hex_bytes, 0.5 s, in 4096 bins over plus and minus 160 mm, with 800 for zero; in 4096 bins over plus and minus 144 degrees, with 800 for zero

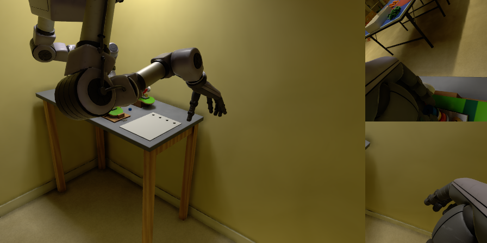R 97 342 795, 0 100 0, 76 0 64, 96, tips 15 -12 123, 26 105 124, 5 106 125, -16 106 122, -40 102 103. L -364 473 1240, 2 100 0, -14 0 99, 10, tips 15 -34 124, 22 -59 126, 5 -58 125, -12 -41 57, -27 -39 52. Base. Camera 1348, 4 43 90, 100 -8 0

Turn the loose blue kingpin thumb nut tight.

8008008008008008000008008008008008008008008008008008008008008008008007FC7FB8027FB807FFF7FA8548198057C58138007DF8097FE7F07F37FC7F07F2800800800
